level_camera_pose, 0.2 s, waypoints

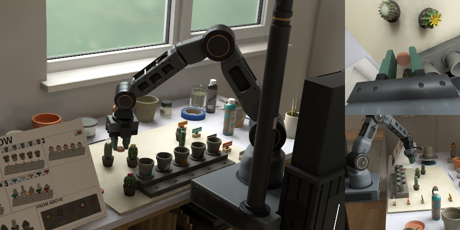R -127 718 1599, -8 98 19, 92 0 39, 29. Base. Camera 846, 2 35 94, 100 -7 0
R468680650492598519592500539029 B500500500

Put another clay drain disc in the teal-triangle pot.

R479676644494598518593499536000
